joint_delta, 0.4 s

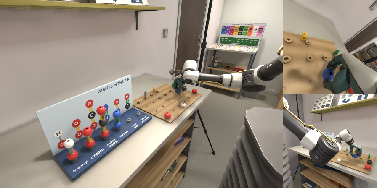R joints 0 48 93 13 -77 69, 407 -578 57, 0 0 -100, 45 -89 0, 29, tips 15 25 124, 24 70 125, 6 69 125, -10 40 59, -21 40 53. Torso joints 402. Base. Camera 338 391 520, 29 -84 -46, -95 -32 -2

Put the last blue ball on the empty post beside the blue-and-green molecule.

R566379552435469334485t503528490i498483495m500485495r500501497l500501499 B500500500
